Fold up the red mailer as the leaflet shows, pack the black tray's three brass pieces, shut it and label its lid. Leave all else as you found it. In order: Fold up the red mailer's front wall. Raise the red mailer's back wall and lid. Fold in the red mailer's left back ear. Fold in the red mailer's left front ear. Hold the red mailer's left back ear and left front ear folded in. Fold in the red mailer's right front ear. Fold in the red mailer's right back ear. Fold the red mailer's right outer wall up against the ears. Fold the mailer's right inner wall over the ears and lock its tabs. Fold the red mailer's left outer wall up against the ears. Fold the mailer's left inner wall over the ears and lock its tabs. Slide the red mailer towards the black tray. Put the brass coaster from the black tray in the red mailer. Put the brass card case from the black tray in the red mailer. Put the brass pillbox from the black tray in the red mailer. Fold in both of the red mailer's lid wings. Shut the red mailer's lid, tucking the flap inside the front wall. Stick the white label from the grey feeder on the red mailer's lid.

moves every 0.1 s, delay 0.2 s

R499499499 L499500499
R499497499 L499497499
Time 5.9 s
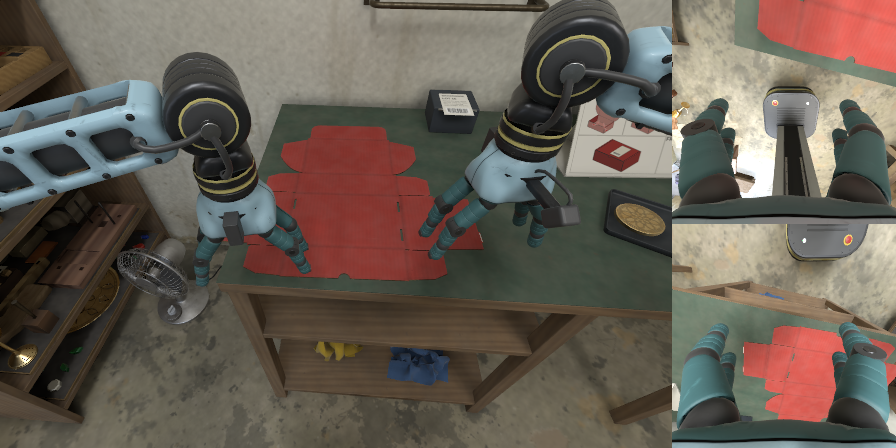C547 R548581322500600500401500485112t519434631i519566631m481566631r481434631e614538285 L474590319500600500599500515112t519566631i519434631m481434631r481566631e405544286

R499490499e499491501 L499491499e500491500
R500481499e500483501 L500481499e501483500
R500472499e499474501 L500472499e501475500
R500470498e499473501 L500469498e501473500
R500470499e499473501 L499470499e500473500
R499471499e499473501 L499472499e500473500
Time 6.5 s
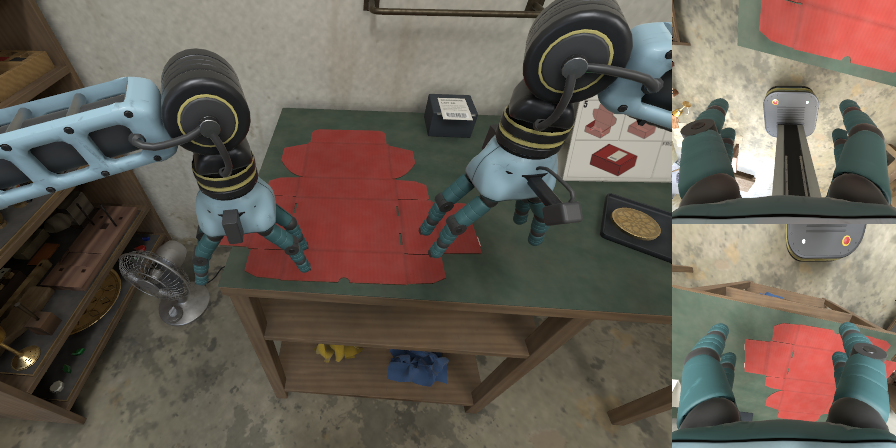C547 R548580322500600500401500485112t519434631i519566631m481566631r481434631e613538285 L474589318500600500599500515112t519566631i519434631m481434631r481566631e405544286

R499474499e499474501 L499474499e500475500
R499476499e499475501 L500476499e500476500
R500479498e500477501 L500479499e500478500
R500486499e500482501 L500486499e500483500
hold
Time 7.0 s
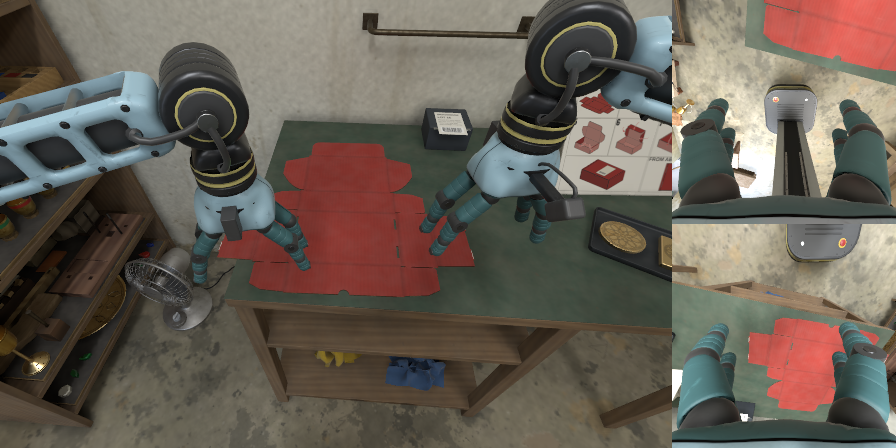C547 R548579322500600500401500485112t519434631i519566631m481566631r481434631e613538285 L474588318500600500599500515112t519566631i519434631m481434631r481566631e406543286

R499498499
hold
L499499499
hold
hold
B501500499
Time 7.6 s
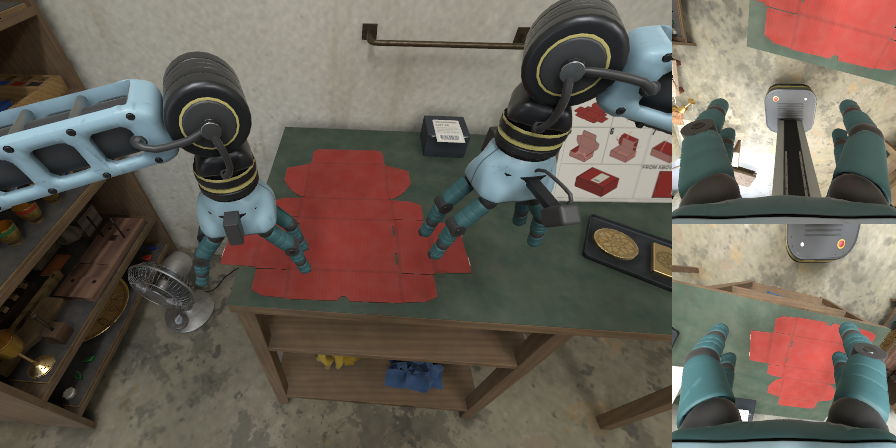C547 R548581322500600500401500485112t519434631i519566631m481566631r481434631e613538285 L474590318500600500599500515112t519566631i519434631m481434631r481566631e405544286

B508500493
B520501482
B533502471
B543502463
B549501459
B550501457
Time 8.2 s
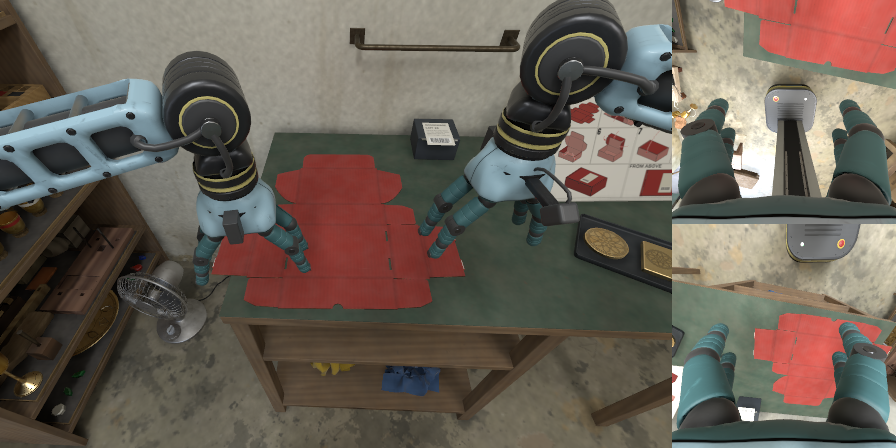C547 R548580323500600500401500485112t519434631i519566631m481566631r481434631e613538287 L474589319500600501599500515112t519566631i519434631m481434631r481566631e405544288

B547501459
B541501464
B532501472
B520501482
hold
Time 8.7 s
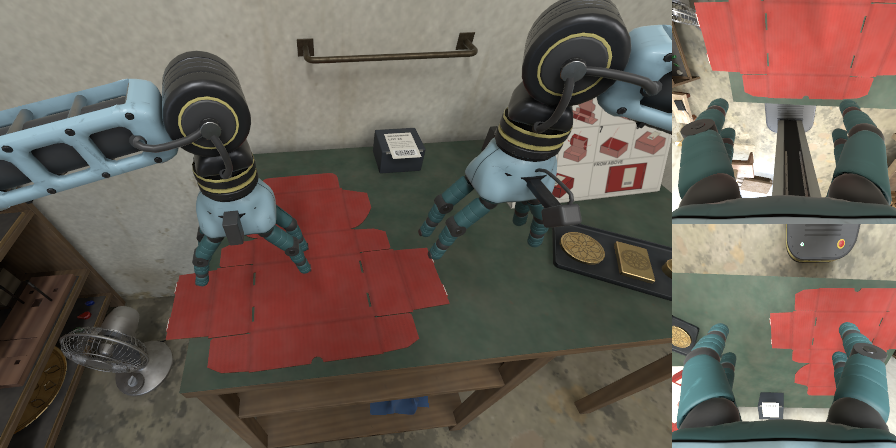C547 R548581322500600500401500485112t519434631i519566631m481566631r481434631e614538284 L474590318500600500599500515112t519566631i519434631m481434631r481566631e405544285

hold
hold
hold
hold
hold
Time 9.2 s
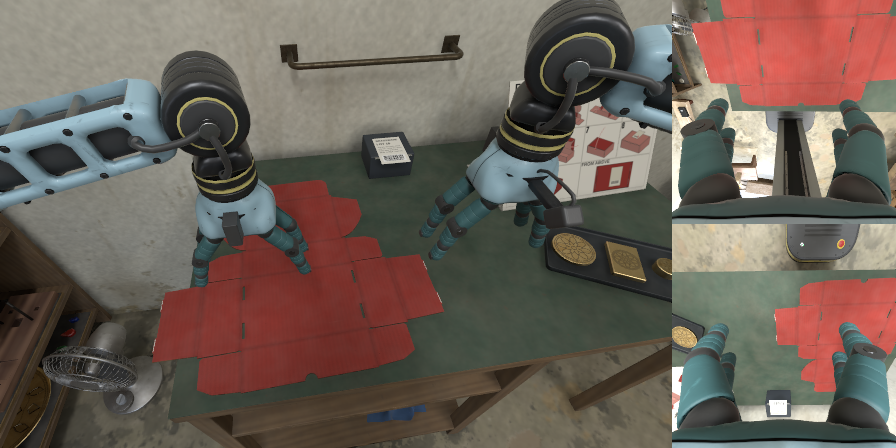C547 R548580322500600500401500485112t519434631i519566631m481566631r481434631e614538285 L474589318500600500599500515112t519566631i519434631m481434631r481566631e405544286

hold
hold
hold
E501501
E502502
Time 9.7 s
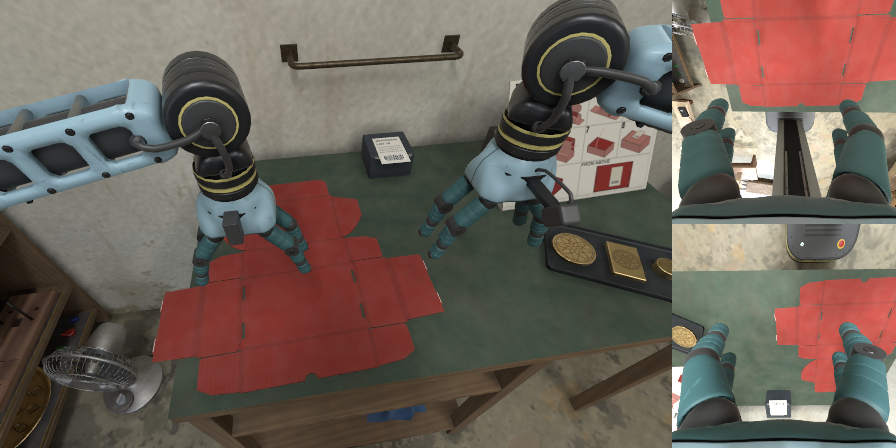C547 R548581322500600500401500485112t519434631i519566631m481566631r481434631e613538284 L474590318500600500599500515112t519566631i519434631m481434631r481566631e405544286

E503503
hold
hold
hold
hold
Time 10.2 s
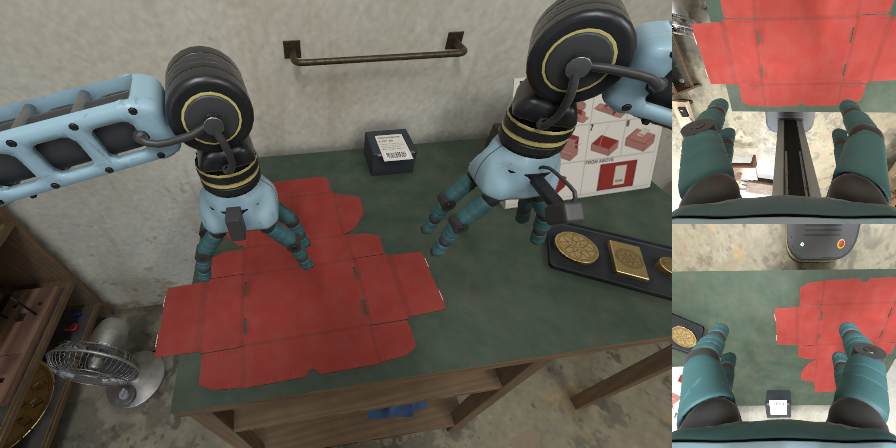C548 R549580322500600500401500486112t519434631i519566631m481566631r481434631e614538284 L475590319500600500599500514112t519566631i519434631m481434631r481566631e406544287

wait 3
L500500498
L503502495498499498500
L509505490494497494500e501504501
L517509483489494490500e499504500
L524510476484490486500e499505500
L532510470478486482500e498509500
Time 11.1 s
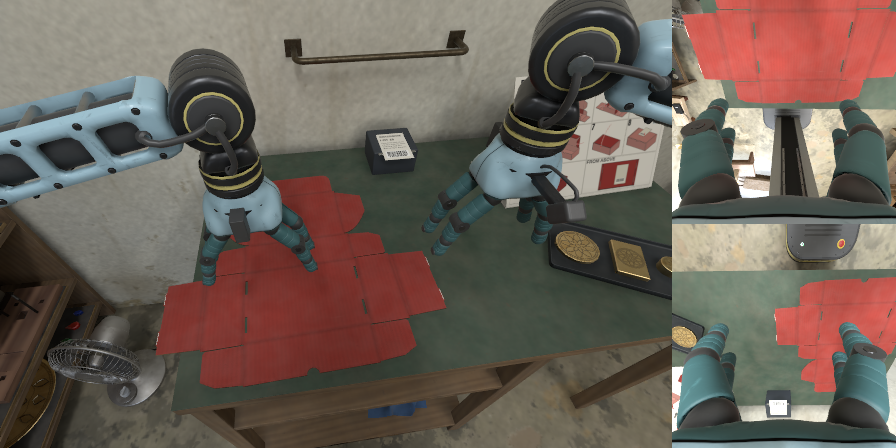C548 R549580322500600500401500487112t519434631i519566631m481566631r481434631e614538284 L477591317504600496599497516112t519566631i519434631m481434631r481566631e406544287

L539507464472481479500e498511500
L546501461465476476500e498514500
Re500499500 L551493463459470475500e497515499
Re500499500 L554483469452463475500e497517499
L555475481445457477500e497518499
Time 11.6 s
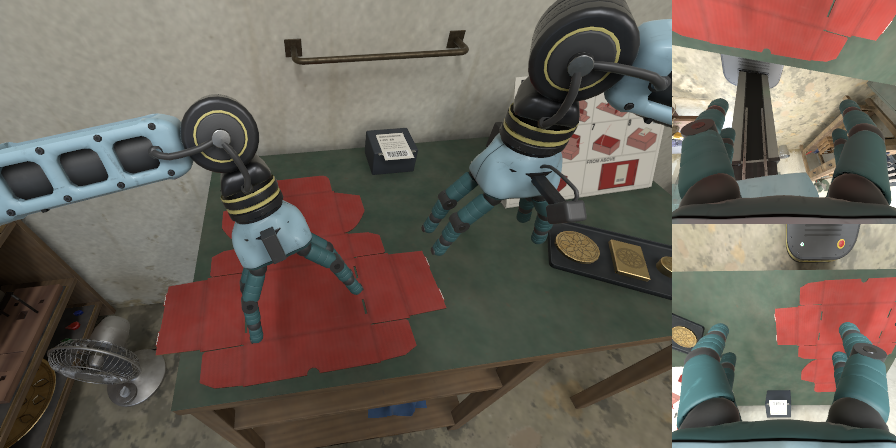C548 R549580322500600500401500487112t519434631i519566631m481566631r481434631e614538283 L493594303535587466588482544112t519566631i519434631m481434631r481566631e406548287

L554468498437450480500e495520497
L550468522427443484500e496521497
L543476549416436490500e496524496
L530493573406431496500e495522495
L513516588398429500500
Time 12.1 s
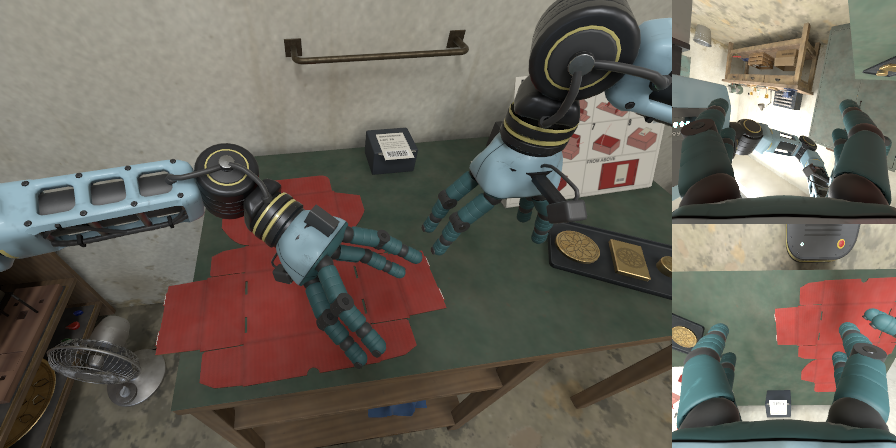C548 R549580322500600500401500487112t519434631i519566631m481566631r481434631e614538283 L518581300585530457536526589112t519566631i519434631m481434631r481566631e405554287

L495537593393429499500
L480545591391430495500
L470542582394433487500e503517499
L466531569401435480500e507513502
L465522554409435474500e509514503
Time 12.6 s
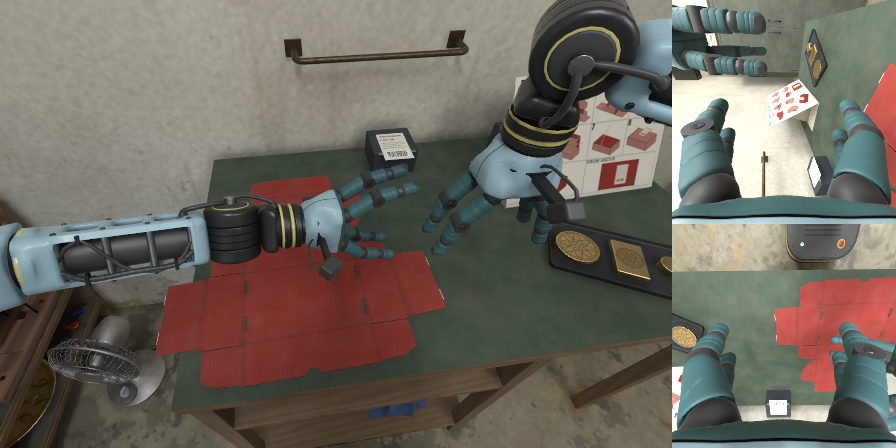C548 R549580322500600500401500487112t519434631i519566631m481566631r481434631e614538283 L521590339593517532490597477112t519566631i519434631m481434631r481566631e404562285

L465518537415436472500e512512505
L466519519419437472500e512511505
L467521502424438474500e512509505
L465523488429440481500e512508505
L461525478439446492500e511508504
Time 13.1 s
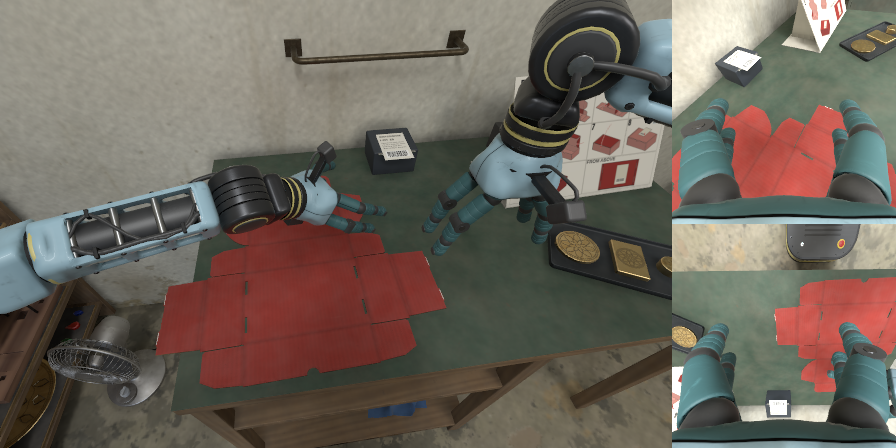C548 R549580322500600500401500487112t519434631i519566631m481566631r481434631e614538283 L505601359559556558570500428112t519566631i519434631m481434631r481566631e407567287

L454526475450457505500e509507503
L449526474461471515500e508507502
L446524476469482520500e506507501
L449520477475490521500e506507501
L454515478479494519500e505506501
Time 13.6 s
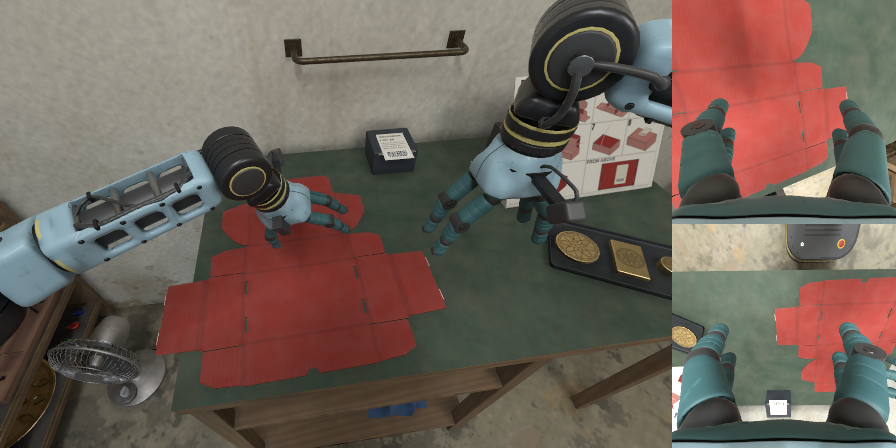C548 R549580322500600500401500487112t519434631i519566631m481566631r481434631e614538283 L487613350528591529595470503112t519566631i519434631m481434631r481566631e410570288

L462510481482497516500e505505501
L471506483486498513500e504503501
L479503488490499509500e503502501
L488501492494499506500
hold
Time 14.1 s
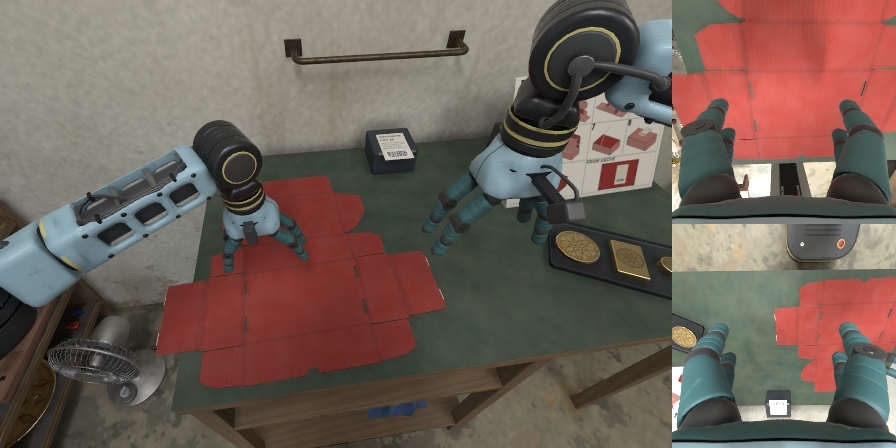C548 R549580322500600500401500487112t519434631i519566631m481566631r481434631e614538283 L469619341503600504599496516112t519566631i519434631m481434631r481566631e411573287

L498499498
L499499499
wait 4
L499499498
hold
hold
hold
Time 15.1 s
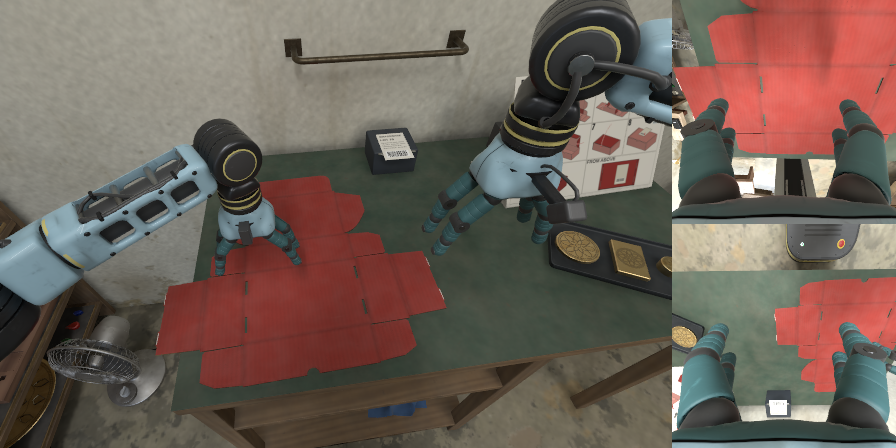C548 R549580322500600500401500487112t519434631i519566631m481566631r481434631e614538283 L467619340500600500599500516112t519566631i519434631m481434631r481566631e412573287

hold
R498501498500499501500
R494504496498496504500
R488509493495492508500
R480514488493488514500
R471518484491483521500
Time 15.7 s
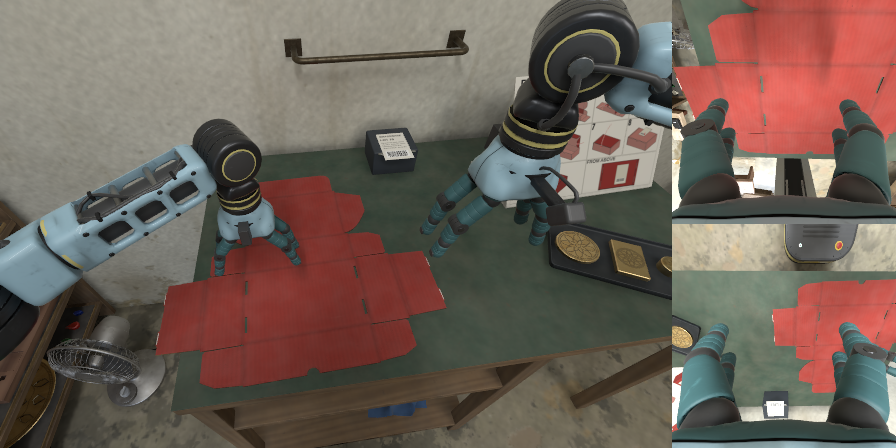C548 R548581321497600499401497484112t519434631i519566631m481566631r481434631e614538283 L467619340500600500599500516112t519566631i519434631m481434631r481566631e412573287

R463519479490480529500
R456517477491478536500e509526494
R449511476493480544500
R443501480496485552500
R439487490500494556500
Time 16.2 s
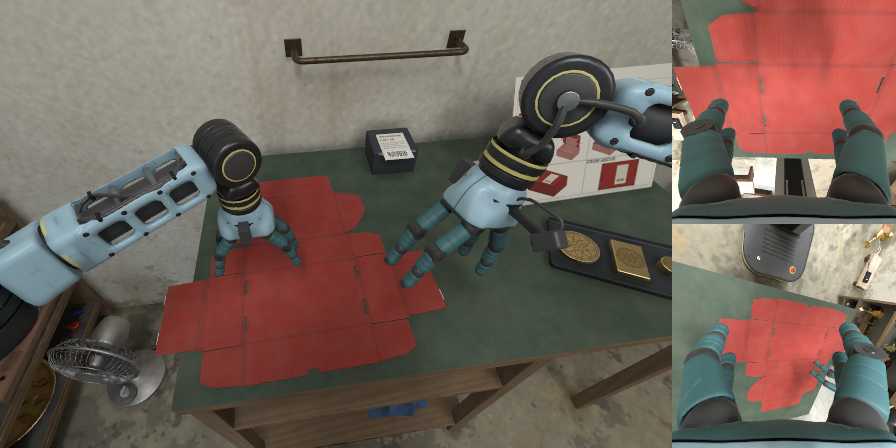C548 R533588313464591481417460462112t519434631i519566631m481566631r481434631e616544282 L467619340500600500599500516112t519566631i519434631m481434631r481566631e412573287

R440473505503506557500
R446464524504519554500
R457461543503531549500
R472465560500542541500
R489476573495550532500
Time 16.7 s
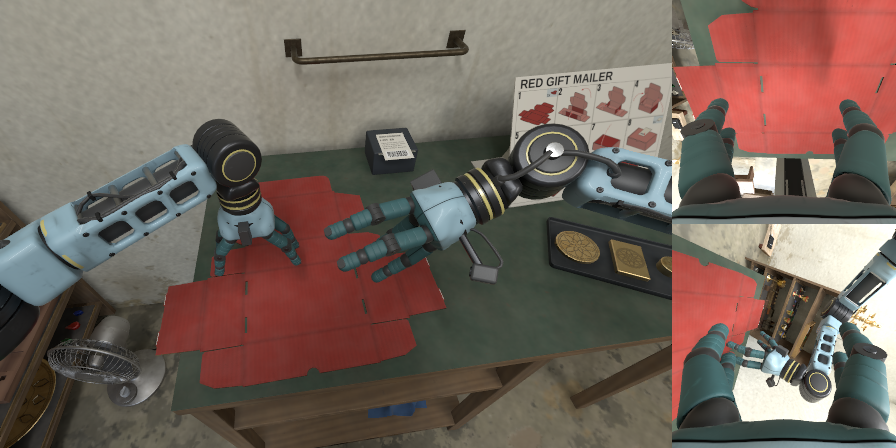C548 R507579314410540484469414459112t519434631i519566631m481566631r481434631e619554279 L467619340500600500599500516112t519566631i519434631m481434631r481566631e412573287

R505493579488554522500
R518512578480556513500e494522505
R525529568472554506500e490521510
R528545552465550500500e488521513
R526556532459545497500e484521517
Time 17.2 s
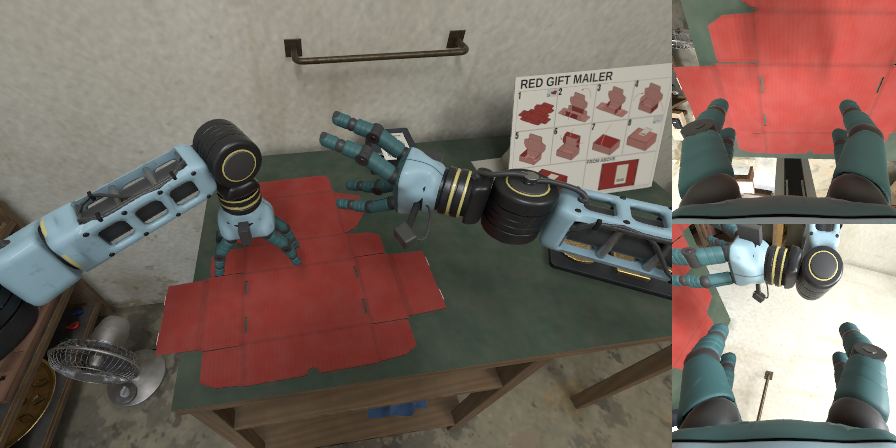C548 R505573347413507549485402488112t519434631i519566631m481566631r481434631e618562279 L467619340500600500599500516112t519566631i519434631m481434631r481566631e412573287

R523562511456540494500e482520519
R519563490455534491500e479519520
R516561472455528488500e478517520
R514554458457522485500e479516518
R513546450459516483500e479515517
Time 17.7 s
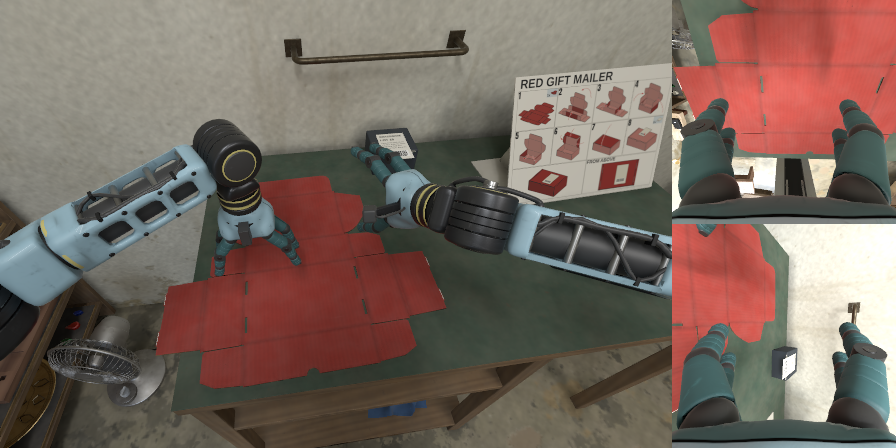C548 R517598357455551573491416553112t519434631i519566631m481566631r481434631e612570285 L467619340500600500599500516112t519566631i519434631m481434631r481566631e412573287

R513536446463511482500e480514515
R512526447468507483500e482512513
R512517452473504484500e484509511
R511510459478502486500e486507509
R509505468483501489500e488508506
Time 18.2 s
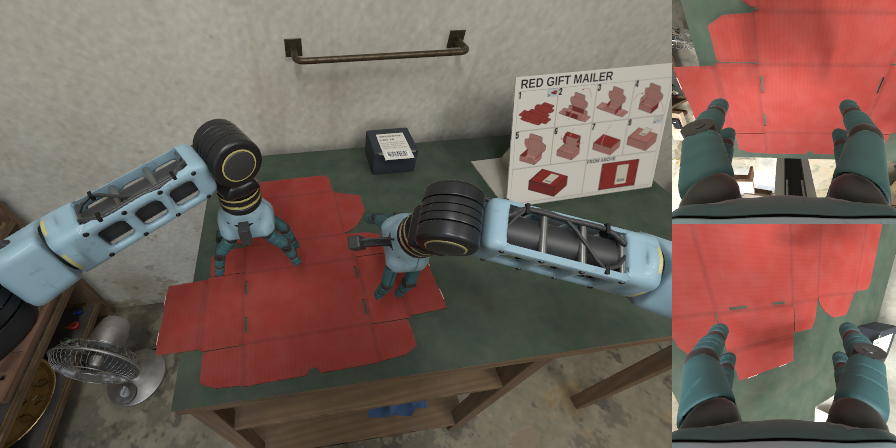C548 R523616336484590540490458590112t519434631i519566631m481566631r481434631e605576291 L467618340500600500599500516112t519566631i519434631m481434631r481566631e412573287

R506502477488500492500e491506505
R503501487493500495500
R501500494
hold
hold
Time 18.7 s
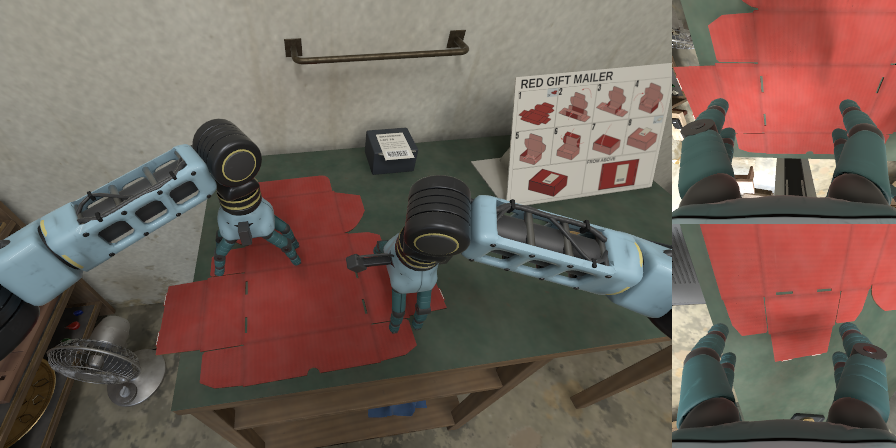C548 R527619325497598521487478597112t519434631i519566631m481566631r481434631e601578293 L467618340500600500599500516112t519566631i519434631m481434631r481566631e412573287

hold
hold
R500499498
hold
hold
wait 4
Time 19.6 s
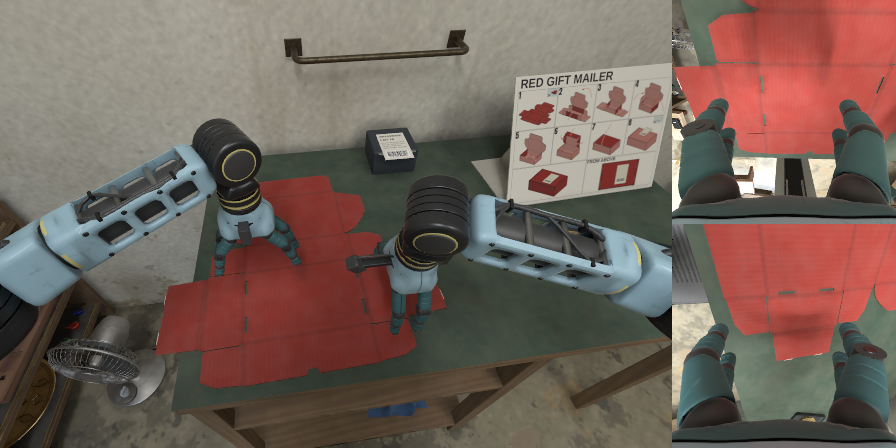C548 R527619324497598521487479597112t519434631i519566631m481566631r481434631e601578293 L467618340500600500599500516112t519566631i519434631m481434631r481566631e412573287

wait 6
R496501498t500506500i500494500m500494500r500506500 L503503500t500494500i500506500m500506500r500494500
R493504496t500512500i500488500m500488500r500512500 L506506502t500488500i500512500m500512500r500488500
R488508494t500512500i500488500m500488500r500512500 L510511505t500488500i500512500m500512500r500488500
R485510493t500511500i500489500m500489500r500511500 L512514507t500489500i500511500m500511500r500489500
R483512493501499500500t500511500i500489500m500489500r500511500 L513516508t500489500i500511500m500511500r500489500
R483512493t500511495i500489497m500489497r500511497 L514517508t500489500i500511500m500511500r500489500
R483512493t500511489i500489492m500489492r500511492 L514517508t500489500i500511500m500511500r500489500
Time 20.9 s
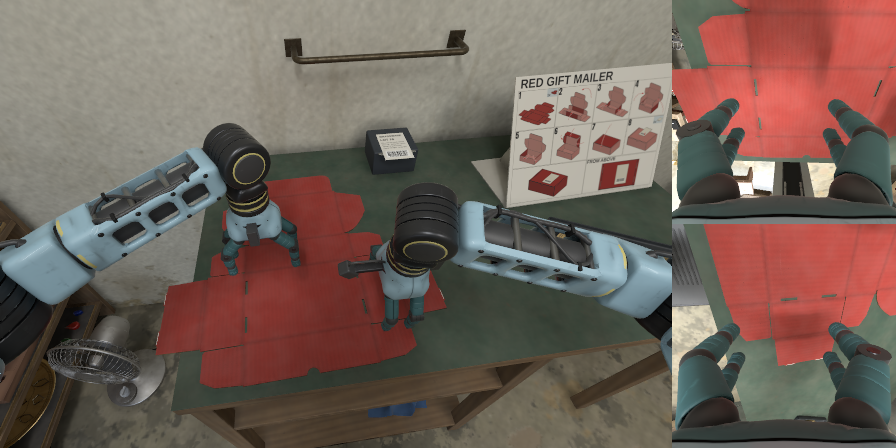C548 R524621323497598521487479597090t519447631i519553631m481553631r481447631e598580295 L470622341500600500599500516090t519553631i519446631m481446631r481554631e415574289

R483512492t500516482i500487485m500487485r500513485 L514517508t500500499i500504500m500504500r500496500
R483512492501499501500t500514485i500485483m500485483r500515483 L513517507t500491499i500513499m500513499r500487499
R483513493t500511489i500487486m500487486r500513486 L512518507t500496500i500504500m500504500r500496500
R483512493t500509494i500490490m500490490r500510490 L510519506i500504500m500504500r500496500
R483512493501499500500t500509496i500491494m500491494r500509494 L509519505
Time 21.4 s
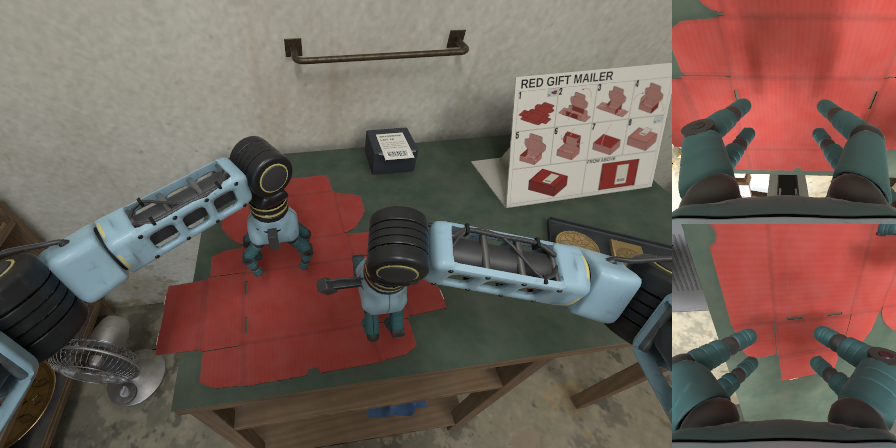C548 R516626320497598522486478597049t519469615i519535619m481535619r481465619e592584296 L476629345500600500599500516066t519541631i519459631m481459631r481541631e422576291

R483512492t500502498i500492497m500492497r500508497 L507520504
R483512491502499500500t500503500i500497499m500497499r500503499 L506520503
R484511490502500501500t500501500i500499499m500499499r500501499 L505517501
R484510490503500501500t500505498i500495497m500495497r500505497 L504514501
R485510489503500501500t500501500i500499500m500499500r500501500 L502511500
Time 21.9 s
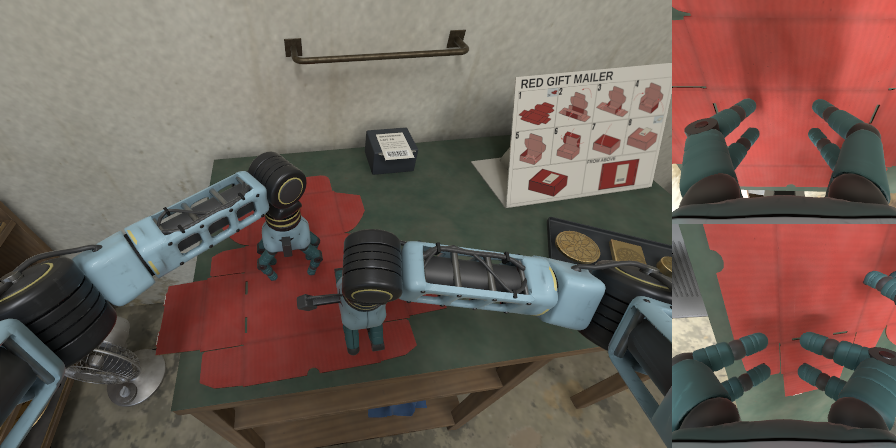C548 R509632318497597523485477596027t519479609i519521609m481521609r481479609e586588297 L480638348500600500599500516058t519537631i519463631m481463631r481537631e428579291

R485509488504499501500t500504498i500493497m500493497r500507497 L501510500
R486509486505499501500t500499501i500500501m500500501r500500501 L500510499
R487508485505499501500 L500509499
R487507484506500501500 L499509499
R488507483507500501500 L499510499
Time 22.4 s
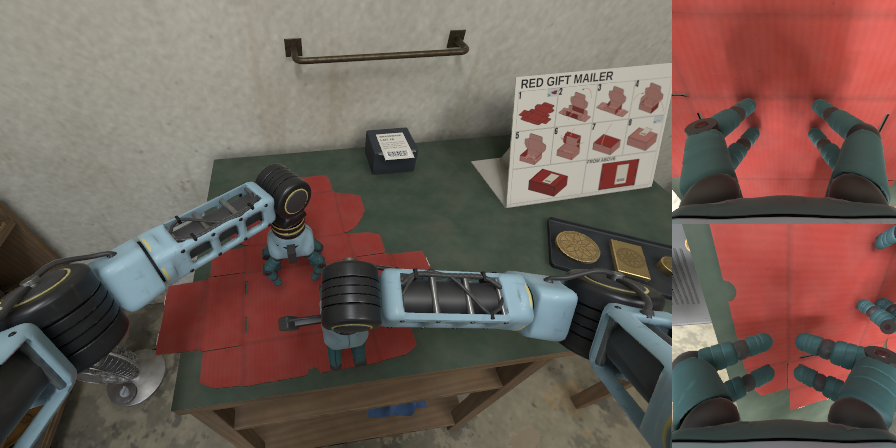C548 R503636313495596528484472595018t519483608i519517607m481517607r481483607e581592297 L481643348500600500599500516058t519537631i519463631m481463631r481537631e431581291

R488507483507500502500e489506499
R489508483508500502500 L499510499
R489509484508500502500
R489510484508500501500
R489510485508500501500
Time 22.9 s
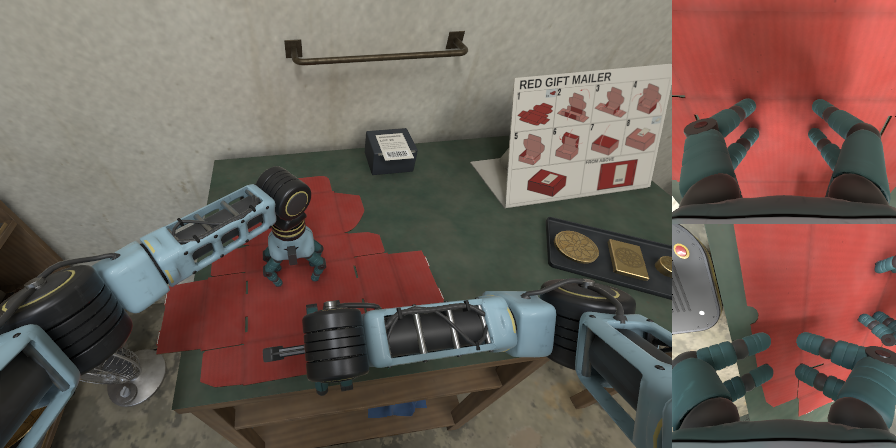C548 R497639307494593537485462591022t519481609i519519609m481519609r481481609e576596297 L481644349500600500599500516058t519537631i519463631m481463631r481537631e431582292

R490510485508500501500
R491509487507500501500 Lr500501500
R493507490506500501500
R495504494
hold
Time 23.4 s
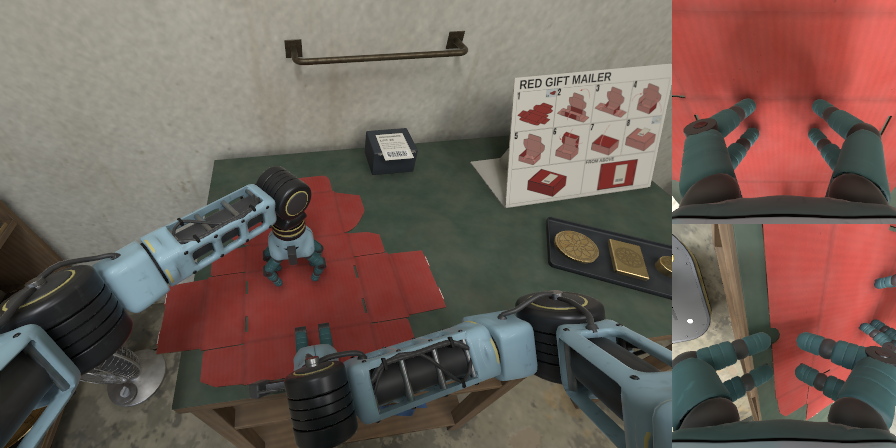C548 R493644301493587548486451586022t519481609i519519609m481519609r481481609e570600295 L481644350500600500599500516058t519537631i519463631m481463631r481537631e431582292

hold
Lr500501501
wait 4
R500501501
hold
R500501501
Lm500501501
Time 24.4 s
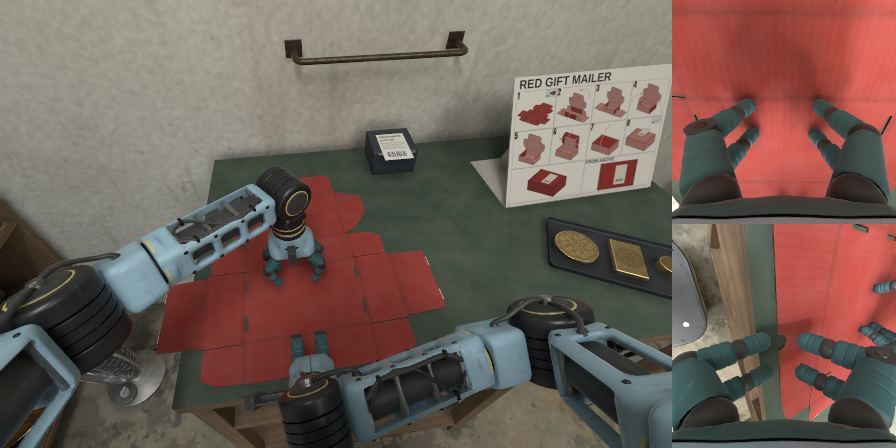C548 R492645300492586551486448585022t519481609i519519609m481519609r481481609e569601295 L481644350500600500599500516058t519537631i519463631m481463631r481537631e431582292

hold
R500500501
Lr500501501
R500503503
R499508506501500501500
R498511508502500501500
R498510509503500501500
R498506510503500500500
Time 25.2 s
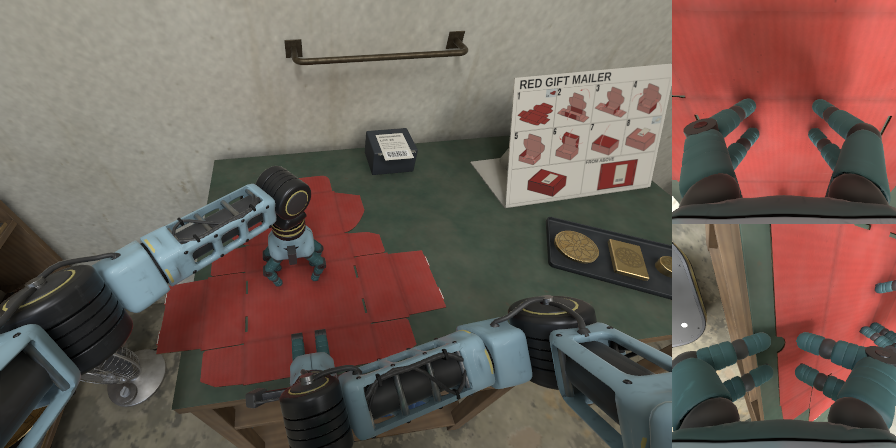C548 R492646301492585551486448584022t519481609i519519609m481519609r481481609e569601295 L481644350500600500599500516058t519537631i519463631m481463631r481537631e431581292

R498502511503500500500
R498501511504500501500t500499501r500499501
R499500509505500501500
R499498507506500501500t500499502r500499502
R499496507506500501500
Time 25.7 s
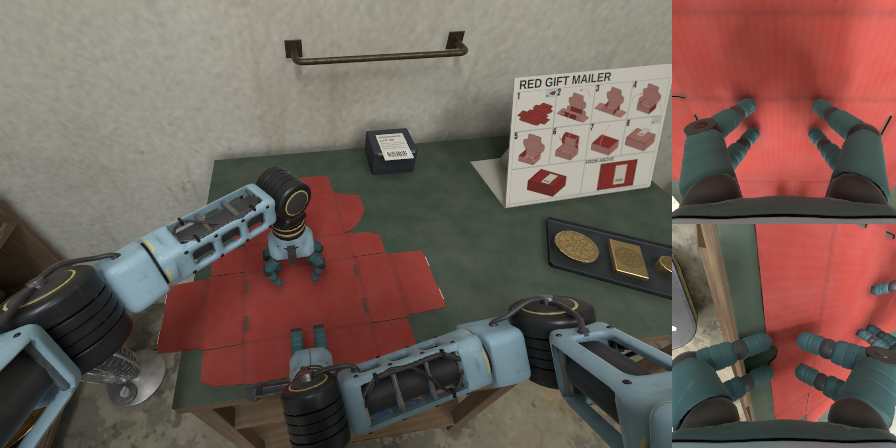C548 R491648305491583555487444582022t519481608i519519609m481519609r481481608e569601295 L481644350500600500599500516058t519537631i519463631m481463631r481537631e431582292

R499493507505500501500
R499489508t500501500i500499500m500499500r500501500e499494505
R499484510t500505497i500496498m500496498r500506496
R498481513500500500500r500507496
R497480516498501499500
